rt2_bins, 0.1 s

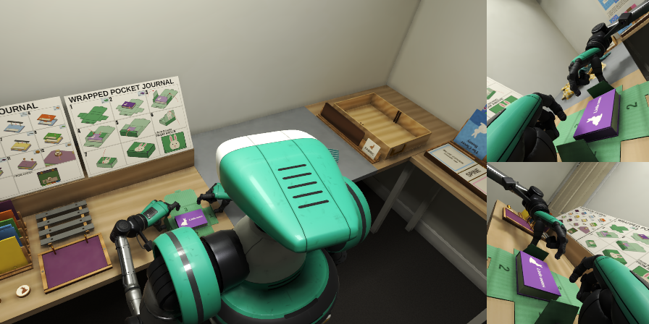R 466 -56 30, 26 52 -81, 38 71 59, 42, tips 15 8 117, 15 86 118, 6 44 74, -10 41 66, -21 39 60. L 474 82 30, 22 -53 -82, -30 76 -58, 44, tips 13 -6 116, 15 -85 118, 6 -44 74, -10 -40 66, -22 -39 60. Base. Camera -315 336 1066, 61 -42 -67, -49 -87 10

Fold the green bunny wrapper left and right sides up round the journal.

0 134 128 128 128 128 128 144 128 128 128 128 128 128 128 128 128 128 128 128 128 128 128 134 128 128 128 128 128 140 128 128 128 128 128 128 128 128 128 128 128 128 128 128 128 128 128 128
